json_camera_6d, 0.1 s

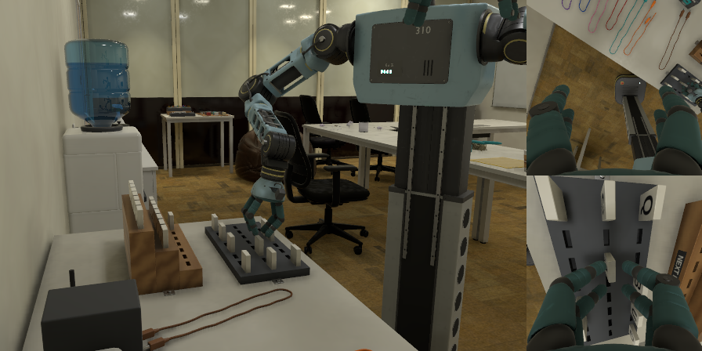R -9 138 1205, -22 97 13, -92 -16 -36, 19, tips 19 -18 131, 19 18 131, -19 18 131, -19 -18 131. L 280 -232 665, 0 98 21, -77 -13 62, 112, tips 19 66 131, 19 -66 131, -19 -66 131, -19 66 131. Base. Camera 468, 1 -98 -20
{"right": {"position": [-0.009, 0.138, 1.205], "rotation": [0.326, 0.197, -0.925, -0.920, -0.161, -0.358], "gripper": 0.019, "thumb": [0.019, -0.018, 0.131], "index": [0.019, 0.018, 0.131], "middle": [-0.019, 0.018, 0.131], "ring": [-0.019, -0.018, 0.131]}, "left": {"position": [0.280, -0.232, 0.665], "rotation": [-0.636, 0.156, -0.756, -0.772, -0.134, 0.622], "gripper": 0.112, "thumb": [0.019, 0.066, 0.131], "index": [0.019, -0.066, 0.131], "middle": [-0.019, -0.066, 0.131], "ring": [-0.019, 0.066, 0.131]}, "base": [0.000, 0.000, 0.000]}

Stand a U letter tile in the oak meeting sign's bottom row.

{"right": {"position": [-0.009, 0.150, 1.207], "rotation": [0.326, 0.196, -0.925, -0.920, -0.160, -0.358], "gripper": 0.019, "thumb": [0.019, -0.018, 0.131], "index": [0.019, 0.017, 0.131], "middle": [-0.019, 0.018, 0.131], "ring": [-0.019, -0.017, 0.131]}, "left": {"position": [0.280, -0.232, 0.665], "rotation": [-0.636, 0.157, -0.755, -0.772, -0.134, 0.622], "gripper": 0.112, "thumb": [0.019, 0.066, 0.131], "index": [0.019, -0.066, 0.131], "middle": [-0.019, -0.066, 0.131], "ring": [-0.019, 0.066, 0.131]}, "base": [0.000, 0.000, 0.000]}
